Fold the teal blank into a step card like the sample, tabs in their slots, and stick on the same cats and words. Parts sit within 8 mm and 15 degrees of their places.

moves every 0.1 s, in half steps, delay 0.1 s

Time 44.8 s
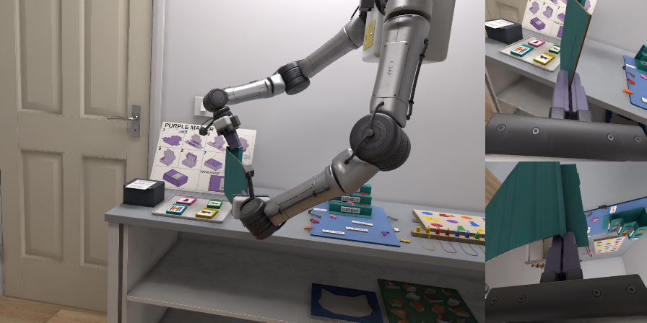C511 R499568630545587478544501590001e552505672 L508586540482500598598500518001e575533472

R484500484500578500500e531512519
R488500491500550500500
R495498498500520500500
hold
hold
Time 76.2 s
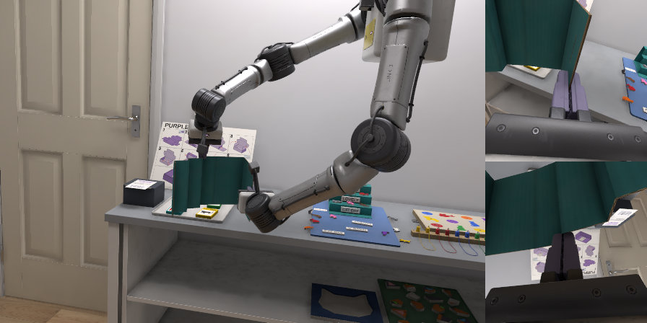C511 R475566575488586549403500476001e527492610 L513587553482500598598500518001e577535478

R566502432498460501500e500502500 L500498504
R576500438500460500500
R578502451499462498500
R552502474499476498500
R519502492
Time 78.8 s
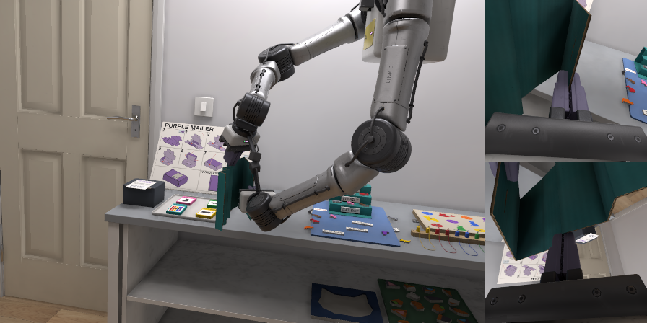C511 R496566557469587539421500439001e528493611 L513586555482500598598500518001e578536479

R476500518
R453502535
R446502552
R453500560
R466500567
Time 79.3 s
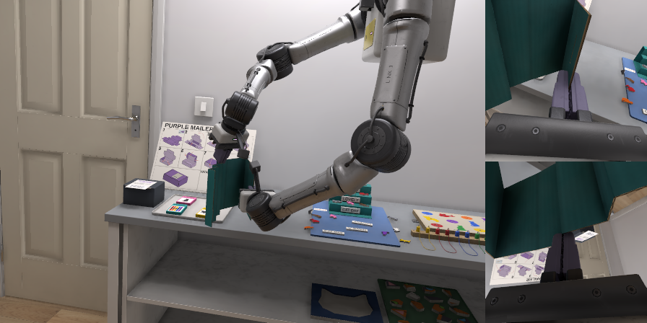C511 R486566566469587539421499439001e526491617 L513586555483500599599500517002e577536479

R477502570
R494502572502496499500
R509502570502490499500e495484571
R524502569502488499500
R533502564502486499500
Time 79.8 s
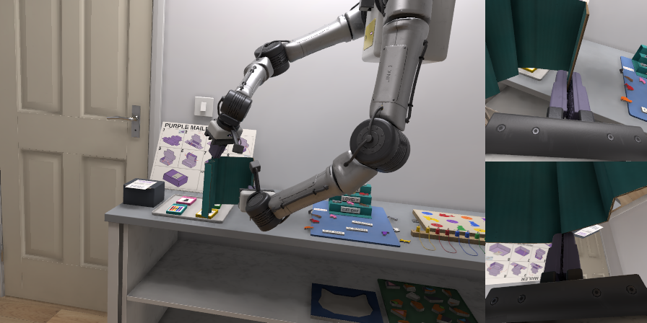C511 R484566583467587537425499434001e525488634 L514586555485500599599501515006e577536478

R536502544502470499500
R536502524500454500500
R536502512499446498500
R534502513501446497500
R524502510501464497500
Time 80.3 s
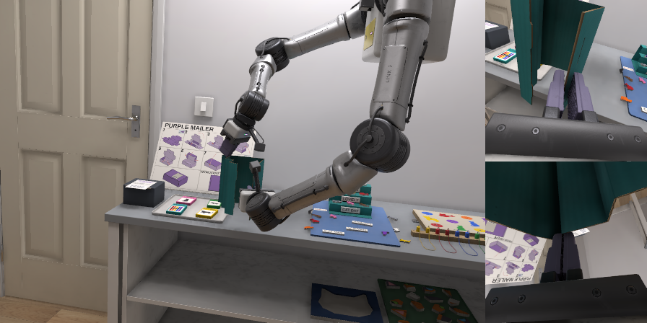C511 R492566590456586524451499413001e526485647 L514586555485500599599501515010e577536478

hold
R505500497
hold
hold
hold
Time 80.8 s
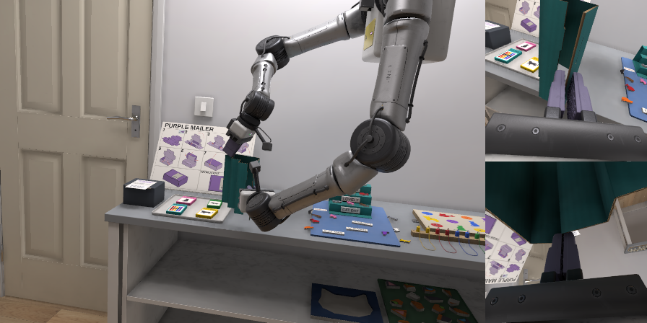C511 R494566591454586520460500408001e526483651 L513586555484500599599501516005e577536478

L497500499
hold
hold
hold
hold
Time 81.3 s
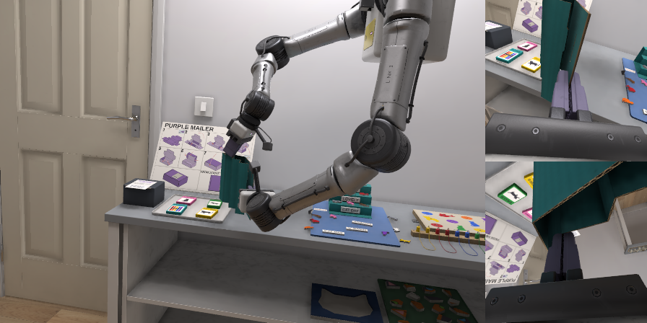C511 R494566591454587520461500408001e526483651 L513586554483499598598501517001e578536479

hold
hold
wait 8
R499500498
R488500491500504500500
R478500480500510500500
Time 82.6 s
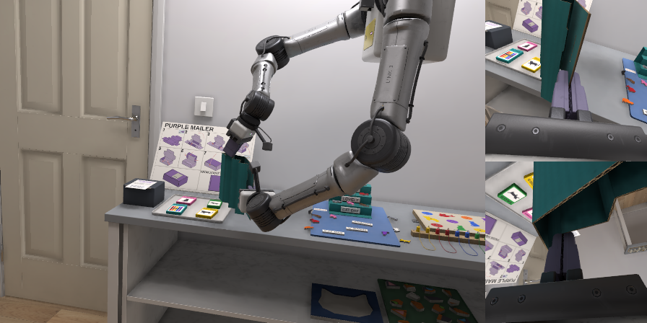C511 R493566590454587520460500409001e526483650 L513586555482499598598500518001e578536479

R470500475500512500500
R471500477
R475500479500482500500
R481500481501458502500e490478499
R487500489501464502500
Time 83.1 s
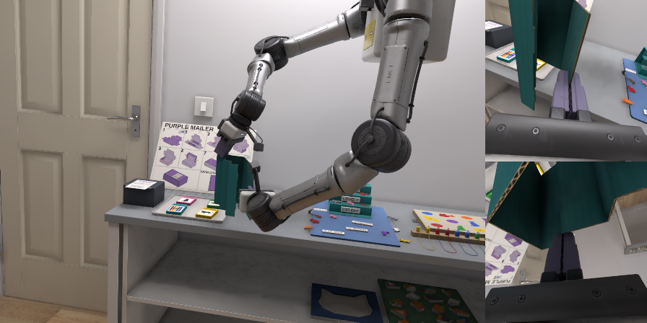C511 R487566585454587518463500407001e525484644 L513586554482500598598500518001e578536479

hold
hold
hold
R492500493500474500500
R485500485500452500500
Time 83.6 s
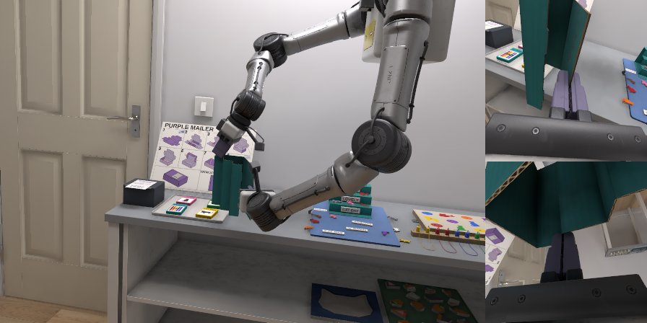C511 R486566584451587512476500403001e523481644 L513586555482500598598500518001e578536478

R490498490500462500500
hold
hold
hold
R501500497500492500500
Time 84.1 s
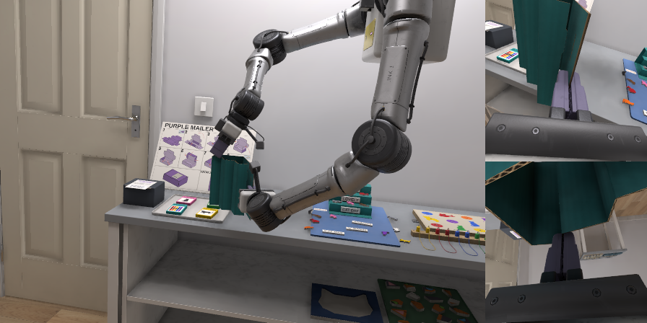C511 R484566582450587501498500400001e523478646 L513586554482499598598500518001e578536479

R503500496500486500500
R505500497500490500500
R508500498
R508502498
R508502498
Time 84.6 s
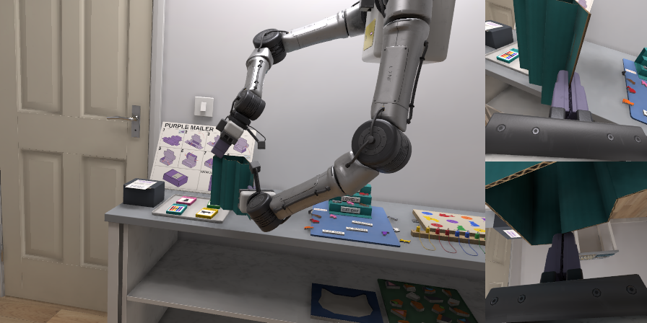C511 R485566581450586498504500400001e523478646 L513586555482499598598500518001e578536479

R505500497
R505500493
R504500491
R504500491
R504500491
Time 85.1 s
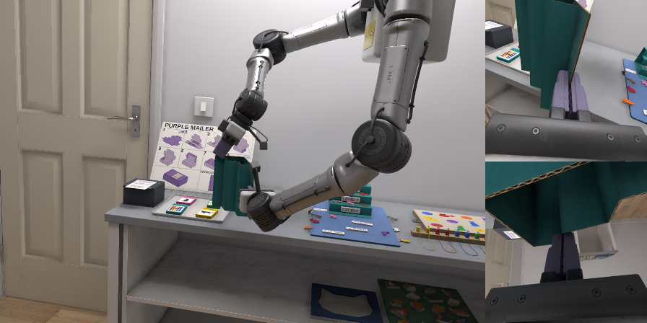C511 R486566579450586498504500400001e523478646 L513586554482500598598500518001e578536478

R504500491
hold
hold
hold
R503500496500508500500
R506500494500518500500
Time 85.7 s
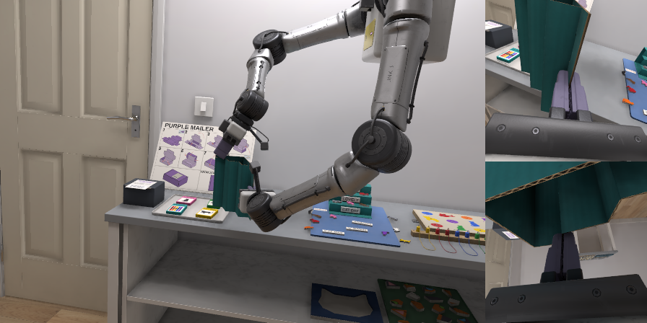C511 R487566578450586498504500400001e523479645 L513586554482499598598500518001e578536478

R510500492499524498500
R511500492499526498500
R510502490497526499500
R512502489497524499500
R511502492499516498500
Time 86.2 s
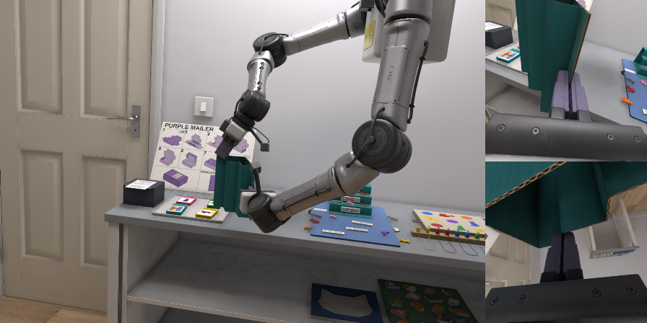C511 R488566577450586508485500401001e523482642 L513587554482499598598501518001e578536478

hold
hold
R505502493497488499500
R507502492497476499500
R507500492499470498500
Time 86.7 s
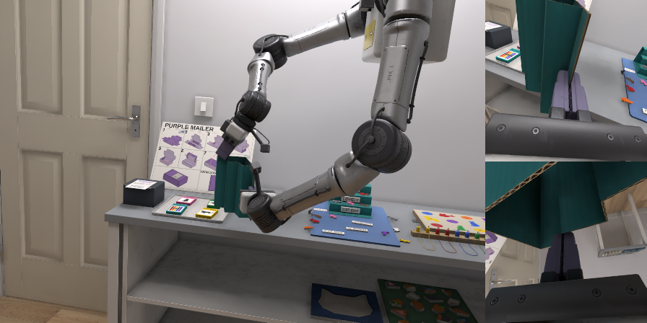C511 R489566577450586510482500402001e523483641 L514587554483499598598501517001e578536478

R509502491499470498500
R509502491498468496500
R510502490498468496500
R509502491499468498500
R509502491499468498500
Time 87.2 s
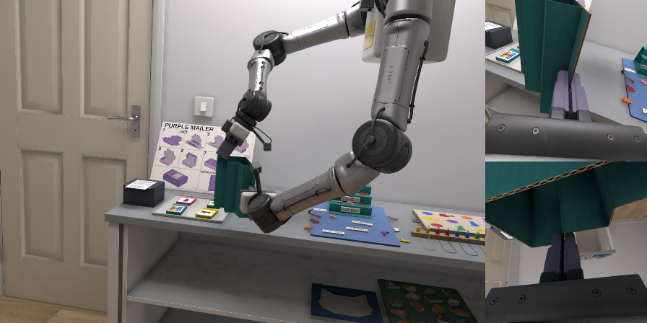C511 R489566576449586496508500400001e523479644 L514587554482499598598501518001e578536478

R504502498499480498500
hold
hold
hold
R500486500
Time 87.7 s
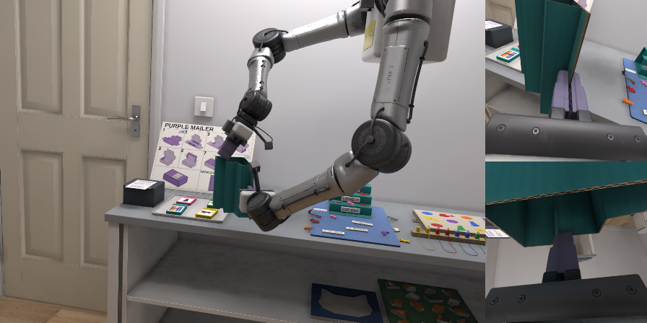C511 R490566574451587488522500403000e522477645 L513586554482500598598500518001e578536478

R498474501500502500525 L500500500500500500500
R494478506500516500500
R490494510497530499500
R490500510496538497500
R488500511497538499500
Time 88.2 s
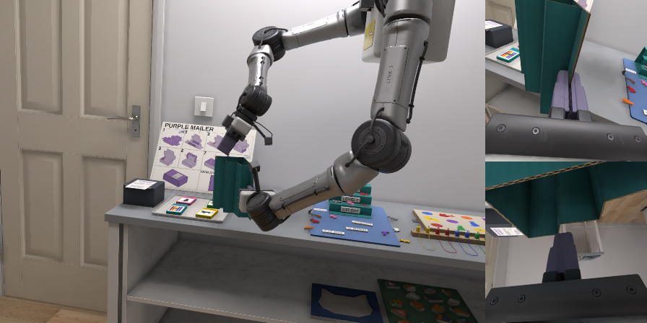C511 R489562576451587493512499401000e522476646 L513586555482500598598500518001e578536478

R492500507498524501500
hold
hold
hold
hold
